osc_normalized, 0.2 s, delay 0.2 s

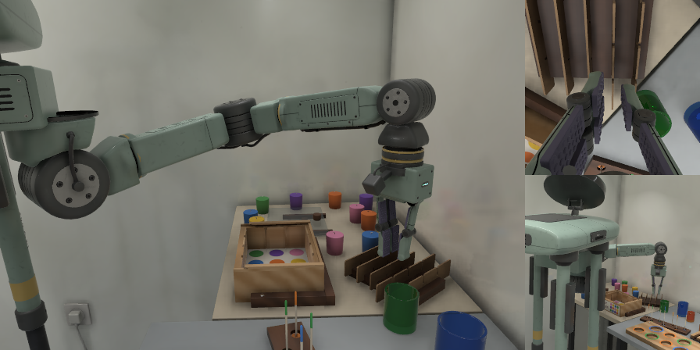R 730 -217 96, 0 0 -100, 22 -97 0, 17. Base. Camera 301 -653 386, 37 89 -26, 92 -40 -4

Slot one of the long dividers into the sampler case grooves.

[0.047, 0.005, -0.110, 0.000, 0.000, 0.000, 0.72, 0.000, 0.000, 0.000]
